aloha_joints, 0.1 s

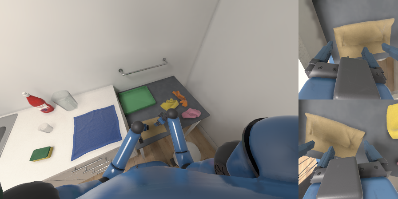R joints -1 -6 114 12 -90 -34, 457 -162 871, 30 21 -93, 59 -80 1, 94. L joints -38 -3 111 -10 -89 26, 423 -1 872, 37 -6 -93, -18 -98 -1, 94. Torso joints 717. Base. Head -10 52. Camera 104 -13 1635, 60 -11 -79, -17 -98 0
[-0.662, -0.054, 1.940, -0.179, -1.549, 0.452, 1.00, -0.019, -0.111, 1.996, 0.210, -1.570, -0.585, 1.00, 0.717, 0.000, 0.000, 0.000, -0.176, 0.909]

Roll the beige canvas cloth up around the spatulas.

[-0.628, -0.023, 1.908, -0.119, -1.569, 0.291, 1.00, -0.033, -0.068, 1.955, 0.215, -1.624, -0.691, 1.00, 0.717, 0.000, 0.000, 0.000, -0.176, 0.909]
